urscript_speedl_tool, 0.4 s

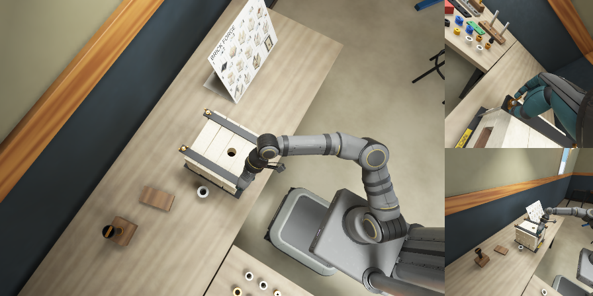R 82 1006 146, 0 100 0, -65 0 -76, 10, tips 9 23 104, 13 55 105, 6 37 62. Base. Camera 1243, 0 96 27, 100 0 0

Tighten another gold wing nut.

speedl(in_tool([-0.001, 0.004, -0.001, 0.00, -0.01, 1.22]), a=5)
rq_move(232)
set_thumb([0.008, 0.001, -0.001])
set_index([-0.002, -0.003, 0.000])
set_middle([0.000, 0.000, 0.000])
set_base([0.000, 0.000, 0.000])
